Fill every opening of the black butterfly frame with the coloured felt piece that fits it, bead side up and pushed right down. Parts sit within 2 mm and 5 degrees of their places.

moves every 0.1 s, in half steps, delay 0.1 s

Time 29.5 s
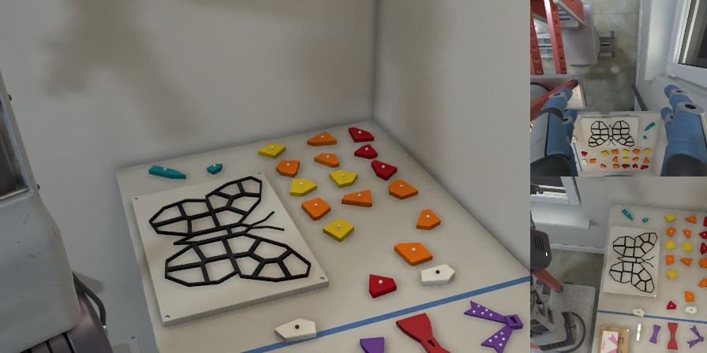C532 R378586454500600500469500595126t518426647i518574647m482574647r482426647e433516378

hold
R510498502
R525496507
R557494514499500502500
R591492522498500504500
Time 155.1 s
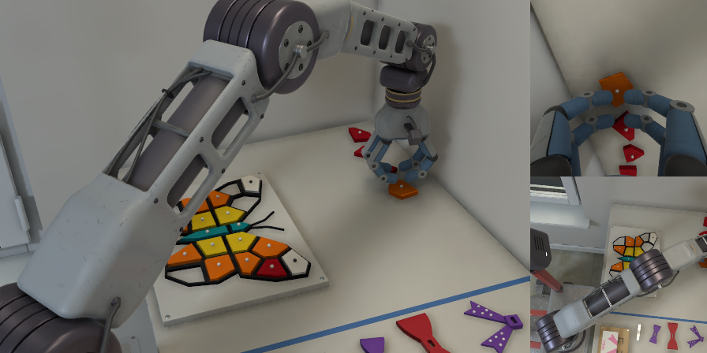C532 R556660507500600500401500487011t518487630i518513631m482514631r482487631e500568436

R502518501t500504500i500495500m500495500r500505500
Rt500503500i500495500m500495500r500505500
R500502500t500503500i500495500m500495500r500505500
Rt500499500i500499500m500498500r500502500
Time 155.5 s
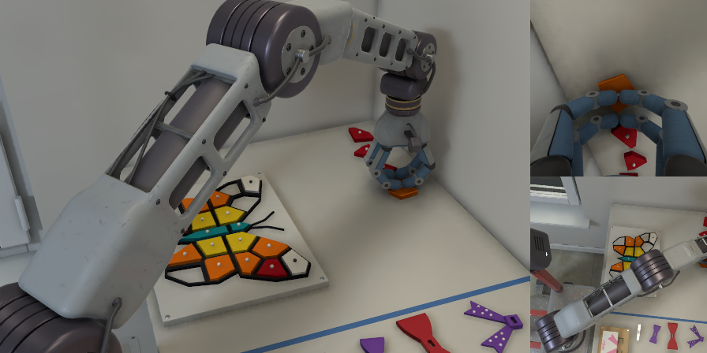C532 R556663507500600500401500487001t518492631i518508631m482508631r482492631e501570437

Rt500501498i500497497m500498498r500502498
R500502500t500502498i500495496m500496497r500504497
Rt500503498r500504497
Rt500504498i500494497m500495497r500505497
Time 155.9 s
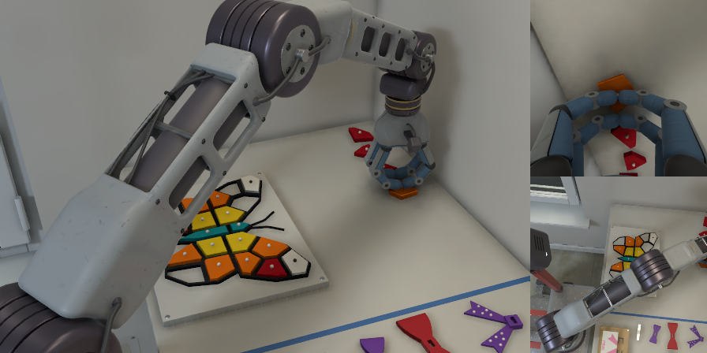C532 R556663507500600500401500487000t518491630i518508630m482507630r482494630e501570437

R500490500
R500474500
R479456498500508500500
R440450494500522500500
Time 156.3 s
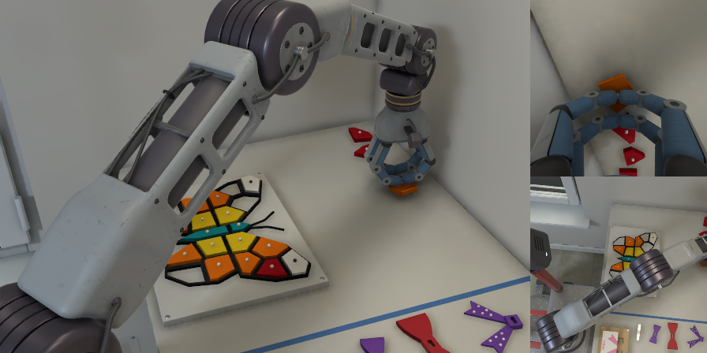C532 R556660507500600500401500487000t518492630i518508631m482506630r482494630e500569436

R401456488500540500500
R375476483500556500500
R365494479500566500500
R361500479500570500500
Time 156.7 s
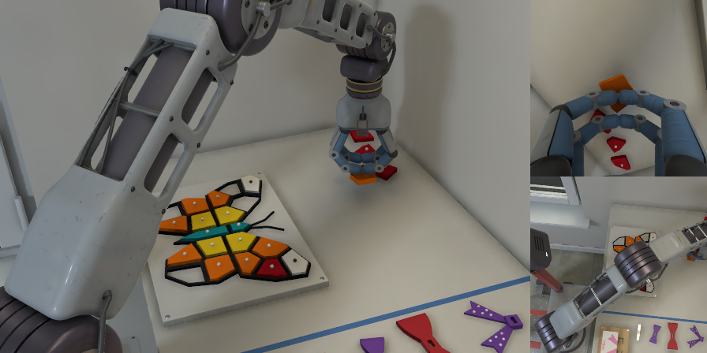C532 R532653503501600500403501523000t518492630i518508631m482506630r482494630e486551431

R362500475499570502500
R362500475499570502500
R369502476499564502500
R376506479500554500500
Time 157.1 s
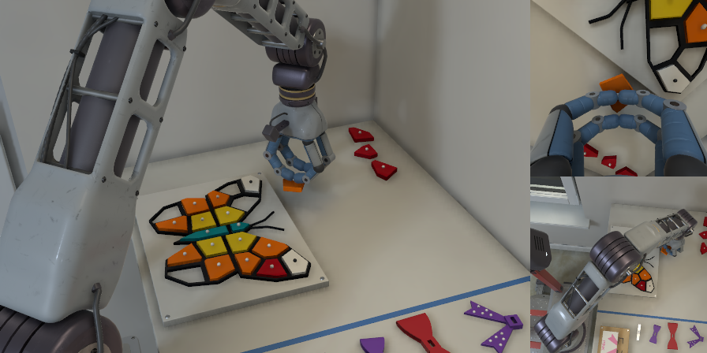C532 R508654499501600500421500561000t518492630i518507631m482506630r482494630e475542428

R402514484500536500500
R437520490499518502500
R471520496
R490510498
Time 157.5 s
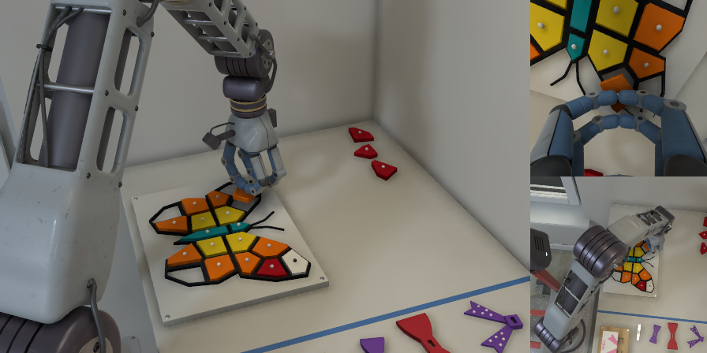C532 R491657496500600500436500577000t518492630i518507631m482506630r482494630e465537425

hold
hold
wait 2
R500504500
R500508500
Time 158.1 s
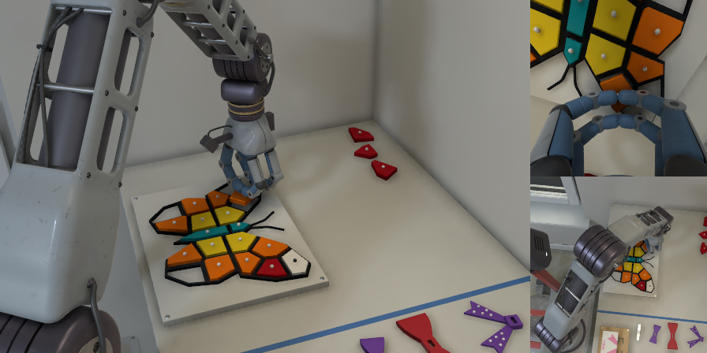C532 R490657496500600500436500577000t518492630i518507631m482506630r482494630e465537426

R501512498
R500514500
R500514500
R500514500
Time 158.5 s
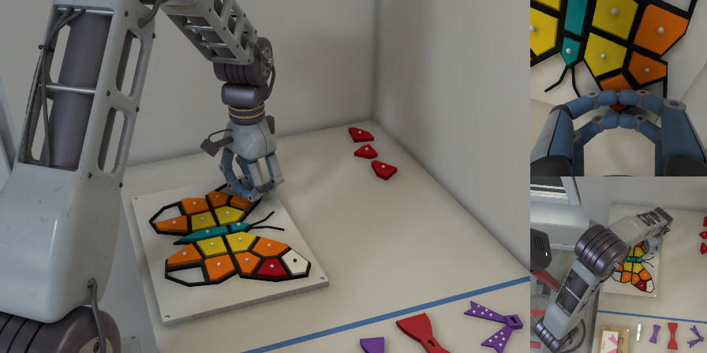C532 R490659496500600500436500577000t518492630i518507631m482506630r482494630e465538427

hold
hold
hold
R500500500t500501500i500497499m500498499r500502499
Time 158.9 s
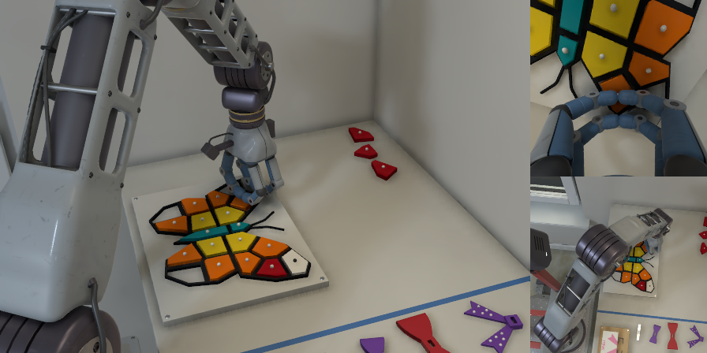C532 R490661496500600500436500577000t518492630i518507630m482506630r482494630e465538427

R500498500t500499500i500499500m500499500r500501500
Ri500501500m500501500r500499500
Rt500499500
Rt500499500i500502500m500501500r500499500
Rt500496500i500505500m500504500r500495500
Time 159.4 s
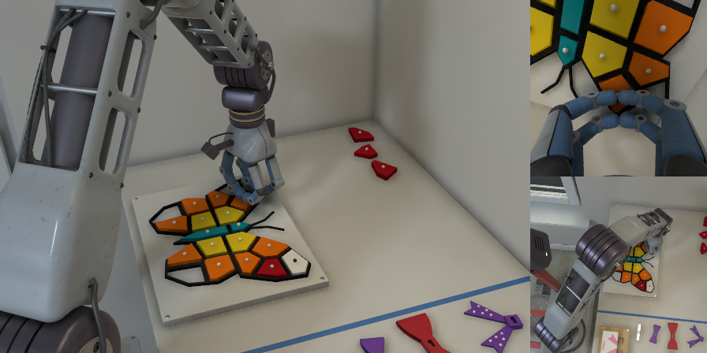C532 R490661496500600500436500577001t518491630i518508630m482507630r482493630e465538427

Rt500494500i500507500m500507500r500493500
hold
Rt500498501r500496501
R502498501m500502501
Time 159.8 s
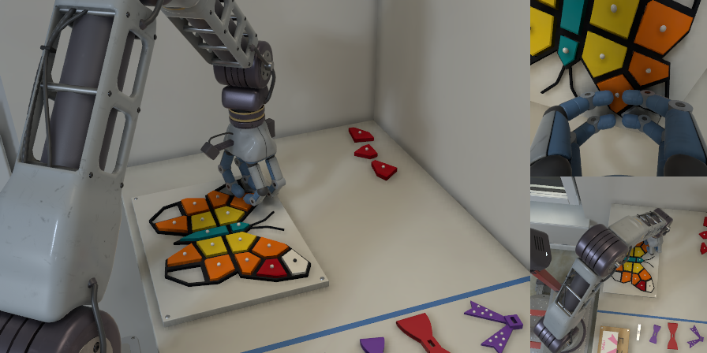C532 R490661496500600500436500577012t518486630i518513630m482513630r482487630e465538427

R509488504
R522478510500502500500r500499500
R556478522500510500500
R592484535500518500500
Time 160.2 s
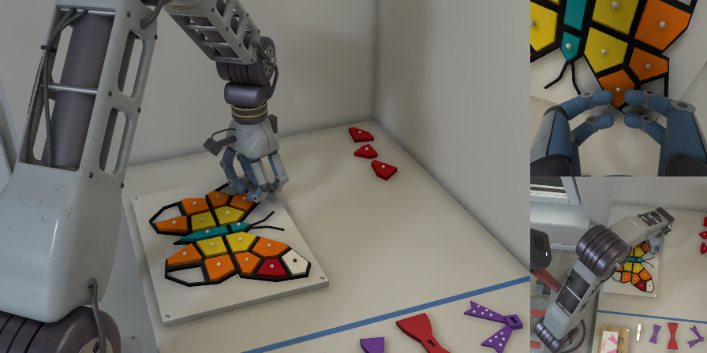C532 R492658497500600500436500577013t518485631i518515630m482515631r482486631e466538427

R619494543500528500500
R624496545501534498500
R628502547501538498500
R628500547501538498500
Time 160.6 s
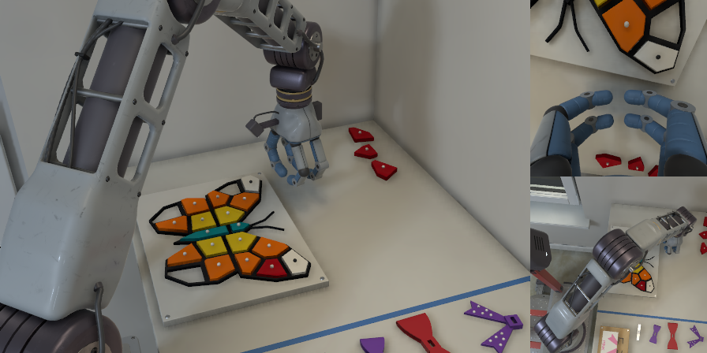C532 R513656504500600500450500587013t518485631i518515630m482515631r482485631e476546432

R628502547500538500500
R626500546500536500500
R620506545501532498500
R609508541501526498500
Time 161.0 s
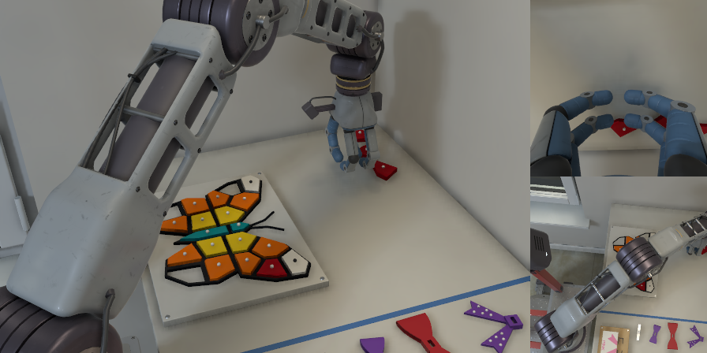C532 R538656514499600499475501597013t518485631i518515630m482515631r482485631e491563439

R579516530501516498500
R547520518
R519512511
hold
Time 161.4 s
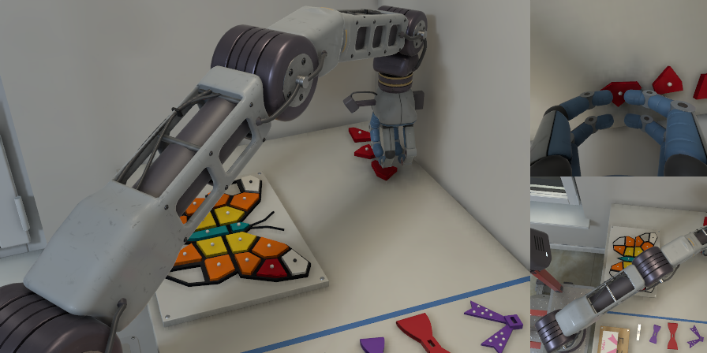C532 R555659520500600499487501599013t518485631i518515630m482515631r482485631e501582444

hold
hold
R500500500
hold
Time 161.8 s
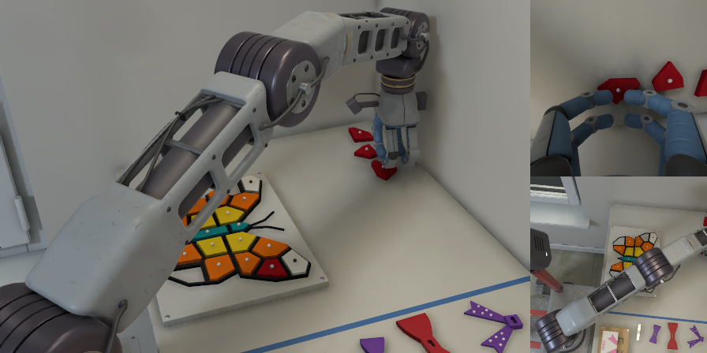C532 R556660520500600500487500599013t518485631i518515630m482515631r482485631e501584445

hold
R499510502t500503500i500497500m500497500r500503500
R499518502t500505500i500495500m500495500r500505500
R499522502t500505500m500495500r500505500
R500516500t500504500i500495500m500495500r500505500
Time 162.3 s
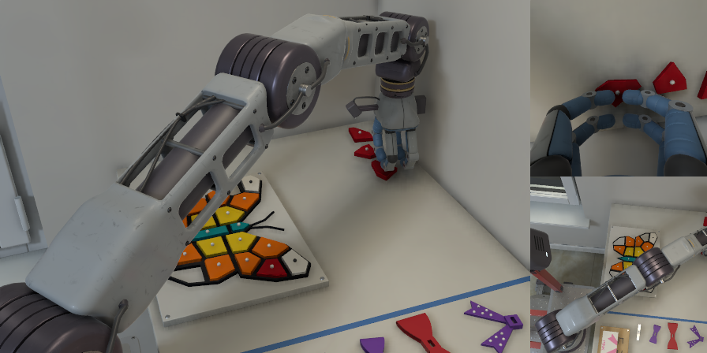C532 R556662520500600500487500599007t518489631i518512630m482512631r482488631e501584445

Rt500504500i500495500m500495500r500505500
Rt500504500i500495500m500495500r500505500
Rt500499499i500499499m500499499r500501499
R500502500t500501497i500496497m500497497r500503497
Rt500502497i500495496m500496496r500504496
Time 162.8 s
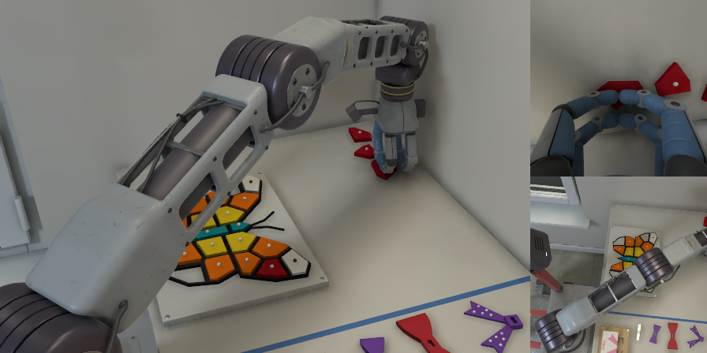C532 R556663520500600500487500599000t518492631i518509631m482507631r482493631e501585445

Rt500503498m500495497
Ri500495498r500504498
R500492500
R500476500
R485458489502498501500i500495497
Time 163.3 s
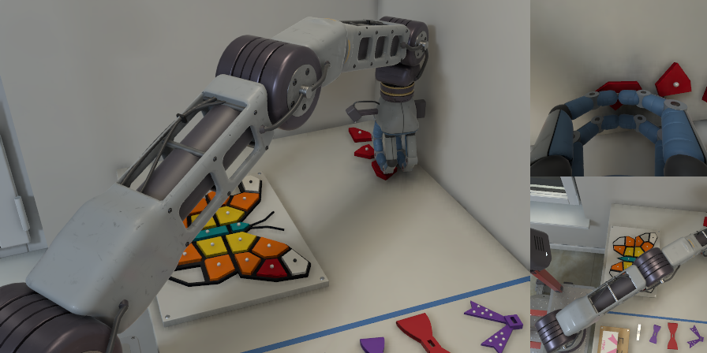C532 R556663520500600500487500599000t518491630i518508630m482506629r482494629e501585445

R460448467502494501500
R431452442500486500500
R412474427500476500500
R402494419500468500500
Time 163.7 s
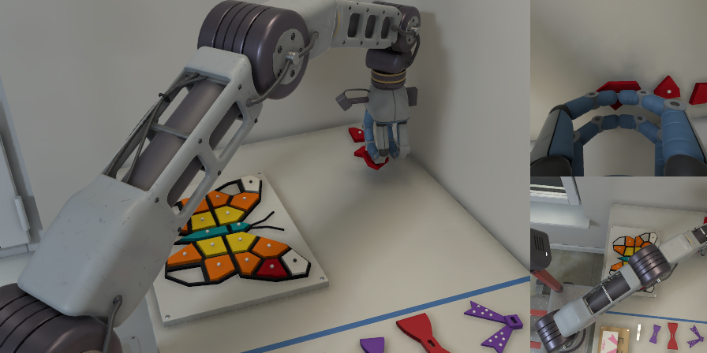C532 R549654515500600500482500598000t518491630i518508630m482506629r482494629e496568440

R399500417500466500500
R399500417497464501500
R400500418497464501500
R400502420497464501500
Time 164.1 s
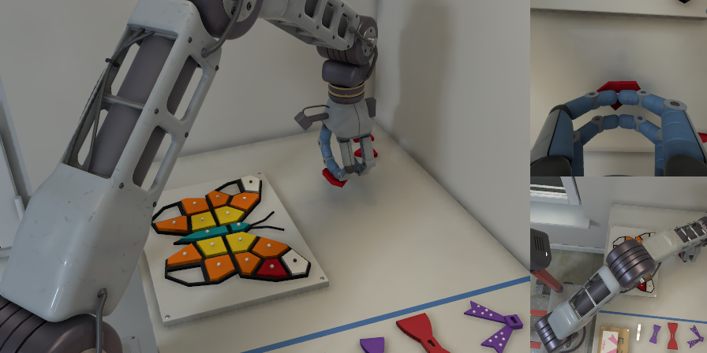C532 R529653499501600501460499592000t518491630i518508630m482506629r482494629e484546428

R398500419499466502500
R398500419499466502500
R400500418499464502500
R400500420497464501500
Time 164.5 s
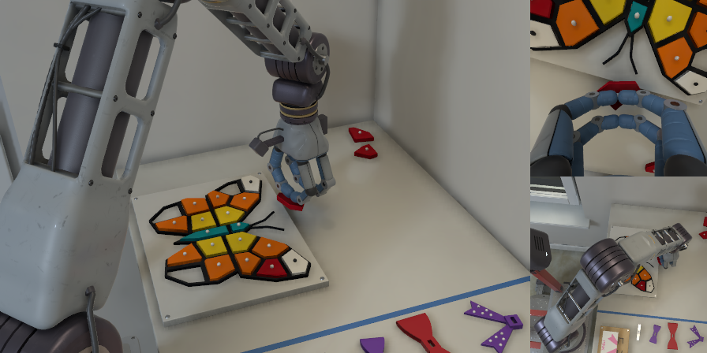C532 R509654482500600501439499579000t518492630i518507630m482506629r482494629e472533417

R400500420497466501500
R400500420500466500500
R402500419500466500500
R405502422499470502500
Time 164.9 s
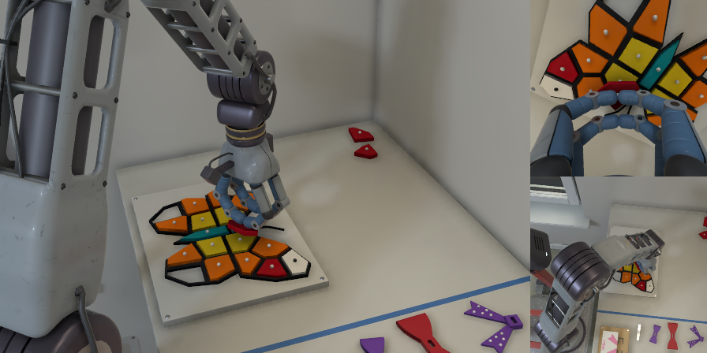C532 R489654466501600501422500562000t518492630i518507630m482506629r482494629e461525405

R412508427497480501500
R430516441497488501500
R456520461
R479518482
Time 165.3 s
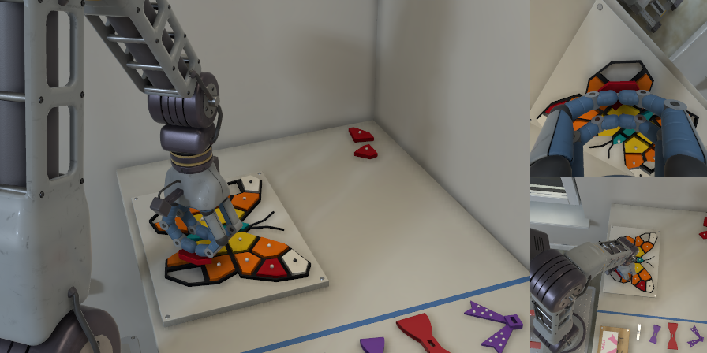C532 R471655452501600500413501549000t518492630i518507630m482506629r482494629e452520395

R494510493
hold
hold
hold
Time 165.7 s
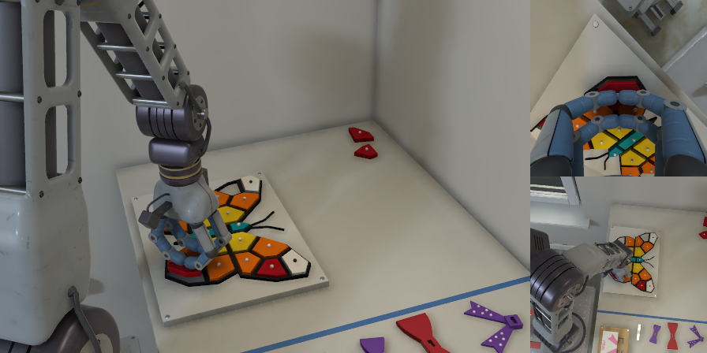C532 R469658449500600500413500548000t518492630i518507630m482506629r482494629e452520395

hold
R500504500
R500506500
R500512500
R500514500
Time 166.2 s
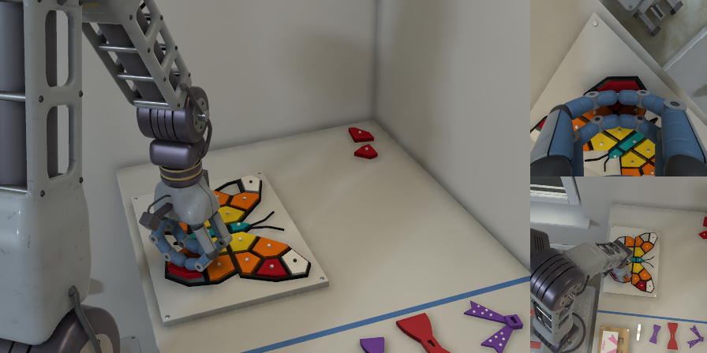C532 R469658449500600500413500549000t518492630i518507630m482506629r482494629e452520395

R500514500
R500512500
hold
R500504500
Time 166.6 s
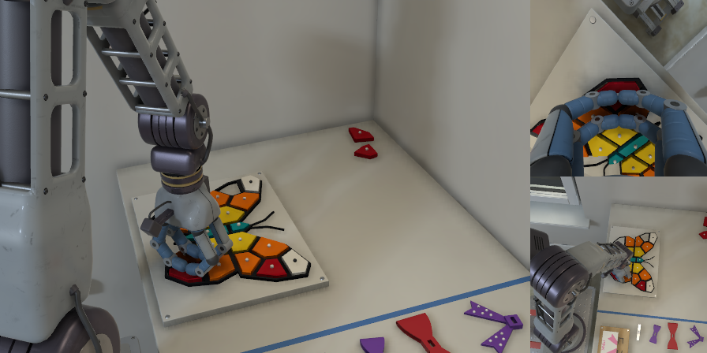C532 R469661449500600500413500549000t518492629i518507630m482506629r482494629e453521398

hold
hold
R500500500t500501500i500497499m500498499r500502499
R500498500t500500501i500499500m500499500r500501500
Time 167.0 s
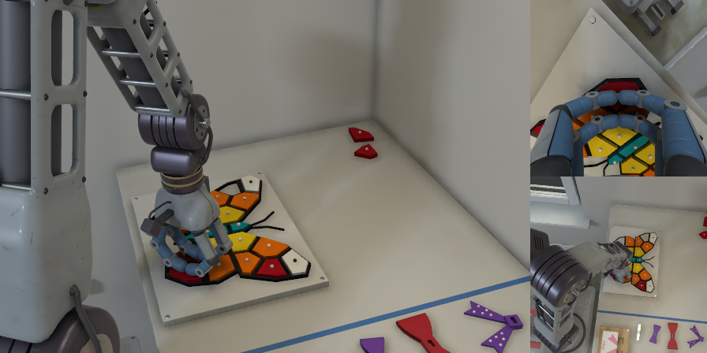C532 R469661449500600500413500549000t518492629i518507630m482506629r482494629e453521398

Rt500499500i500501500m500501500r500499500
hold
Rt500498500i500502500m500501500r500499500
Rt500497500i500504500m500504500r500496500
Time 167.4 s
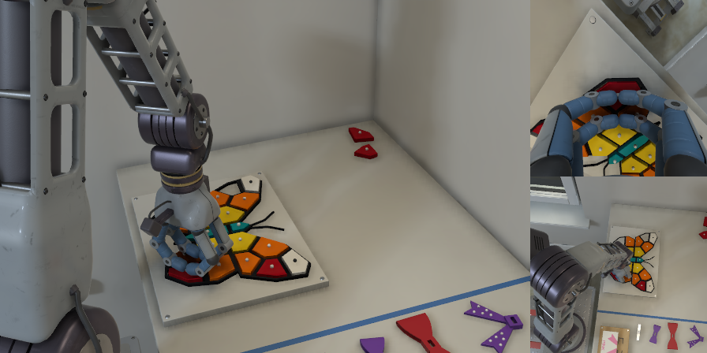C532 R469661449500600500413500549001t518491630i518508630m482507630r482492629e453521398

Rt500494501i500506501m500507501r500494501
Rt500496501r500494501
Rm500505501
R500498500t500499500i500502500
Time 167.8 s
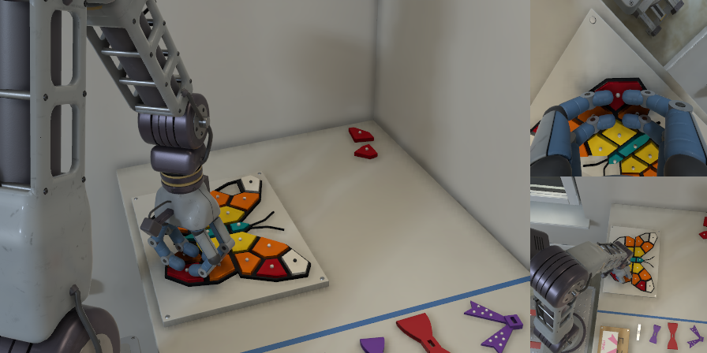C532 R469661449500600500413500549011t518486631i518513630m482513630r482487630e453521398

R500490500m500503500r500499500
R500480500r500499500
R500474500m500501500
R500474500m500499500
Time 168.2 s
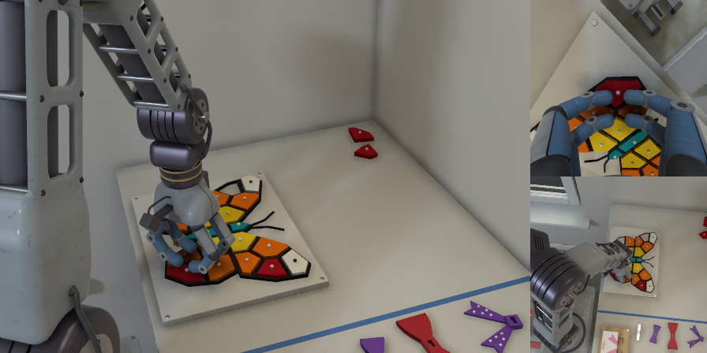C532 R469658449500600500413500549013t518485630i518515630m482516630r482485630e452520396

R500482500m500499500
hold
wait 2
B500502500
B500512500
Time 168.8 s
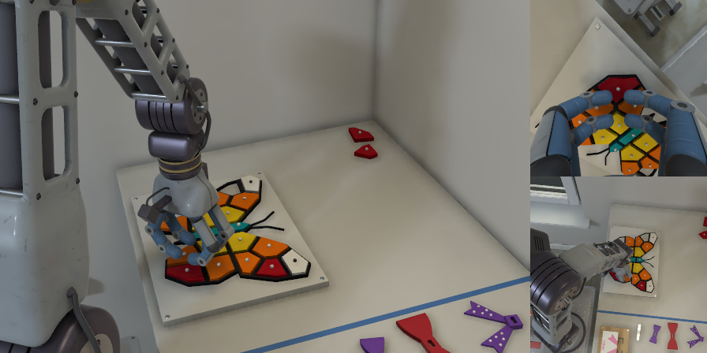C532 R469655449500600500413500549014t518485630i518515630m482515630r482485631e451519393

B500528500
B500545500
B500555500
B500559500
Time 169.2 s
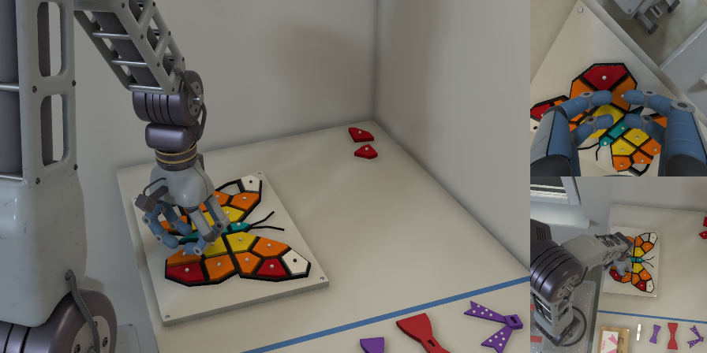C532 R466655458500600500413500549014t518485630i518515630m482515630r482485631e448519402

B501557500
B501549499
B500535499
B499518500
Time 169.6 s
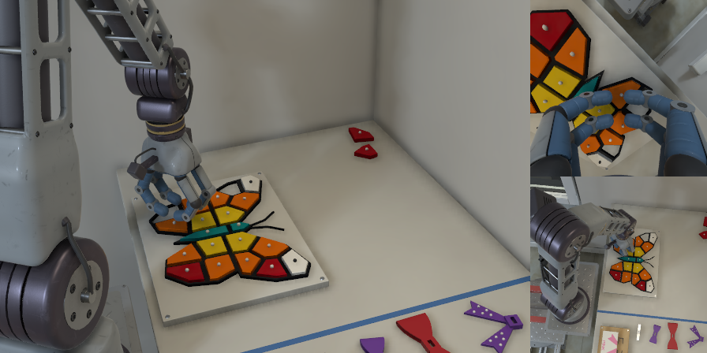C532 R459655480500600500413500549014t518485630i518515630m482515630r482485631e442519423

hold
hold
hold
hold
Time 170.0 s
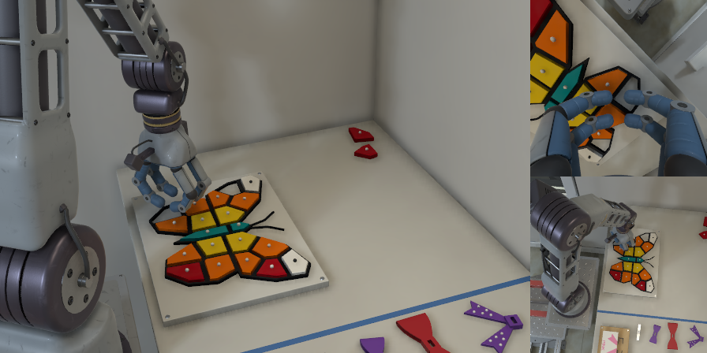C532 R458655484500600500413500549014t518485630i518515630m482515630r482485631e440519428

hold
R514500508
R533500521
R559500539500496500500
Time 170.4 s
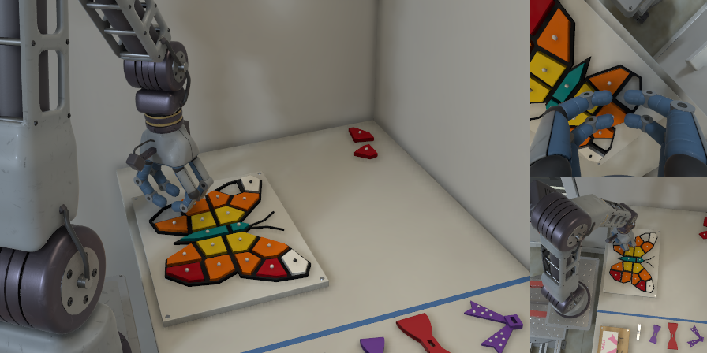C532 R459655485500600500413500549014t518485630i518515630m482515630r482485631e440519428

R581500555500490500500
R598502566500484500500
R602502570500478500500
R604500571500474500500
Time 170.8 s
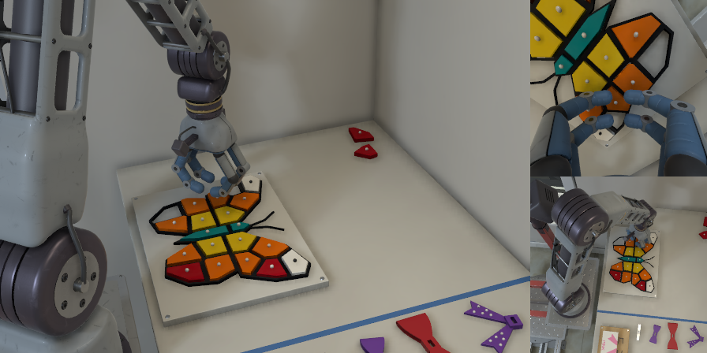C532 R476655496500600500409500542014t518485630i518515630m482515630r482485631e448523436

R605500569501472498500
R605500569501472498500
R605502569501472498500
R604502571500474500500
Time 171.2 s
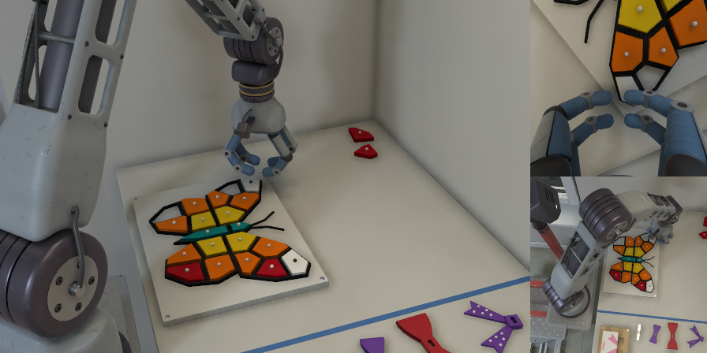C532 R497655510500600499403500523014t518485630i518515630m482515630r482485631e459530447

R604502571502474501500
R605500569503474499500
R605500569501472498500
R605500569501472498500
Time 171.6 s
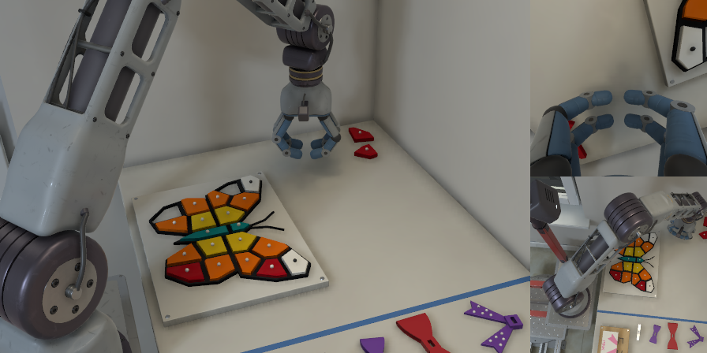C532 R518655524499600500400499505014t518485630i518515630m482515630r482485631e471541457

R603502569501474498500
R599506564503480499500
R586514559501486498500
R561522540
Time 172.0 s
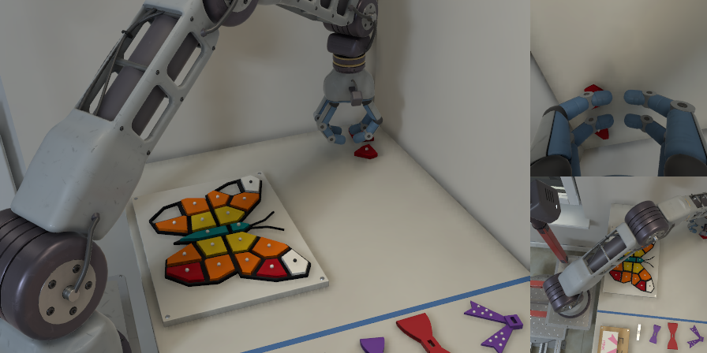C532 R538656538499600500401499488014t518485630i518515630m482515630r482485631e483558467

R534524523
hold
R503506503
hold
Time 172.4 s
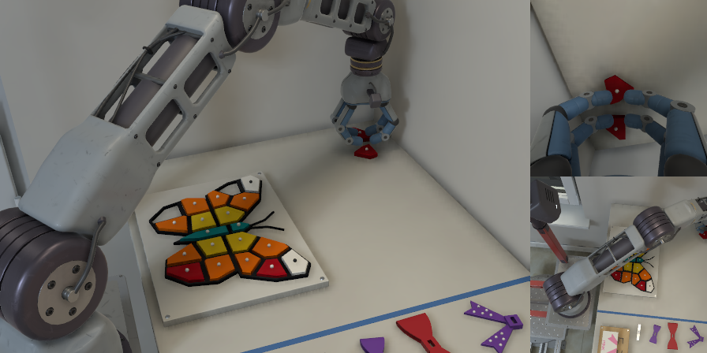C532 R545660542500600500401500487014t518485630i518515630m482515630r482485631e489568471

hold
hold
R502508501t500502500i500498500m500498500r500502500
R502516501502500501500t500505500i500495500m500495500r500505500
R502522501
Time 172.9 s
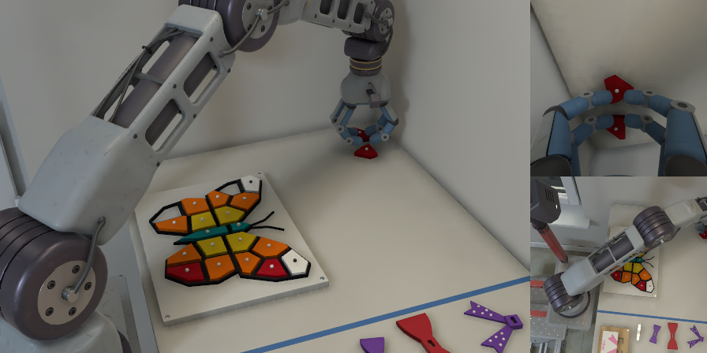C532 R545660542500600500401500487013t518485630i518514630m482515630r482485631e489568471

R500516500t500504500i500495500m500495500r500505500
R500510500t500503500i500495500m500495500r500505500
Rt500503500i500495500m500495500r500505500
Rt500501500i500495500m500495500r500505500
